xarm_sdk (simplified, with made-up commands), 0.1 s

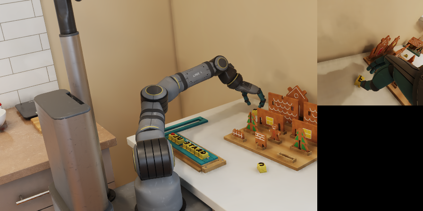R 621 217 52, 33 18 -93, 48 -88 0, 32, tips 13 17 104, 18 61 105, 3 62 106. Base. Camera -356 -877 618, 43 83 -35, 86 -49 -12
arm.set_servo_cartesian([620.8, 217.0, 52.4, 179.7, -21.9, 29.0])
arm.set_gripper_position(336)
arm.move_thumb(12.5, 17.1, 104.4)
arm.move_index(17.9, 61.4, 105.5)
arm.move_middle(3.2, 61.8, 105.5)
base.move(0.0, 0.0, 0.0)

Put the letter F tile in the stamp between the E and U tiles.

arm.set_servo_cartesian([621.2, 217.0, 50.9, 179.9, -22.2, 28.7])
arm.set_gripper_position(343)
arm.move_thumb(12.2, 16.5, 104.4)
arm.move_index(18.3, 61.6, 105.5)
arm.move_middle(3.2, 62.0, 105.4)
base.move(-0.1, 0.1, 0.0)
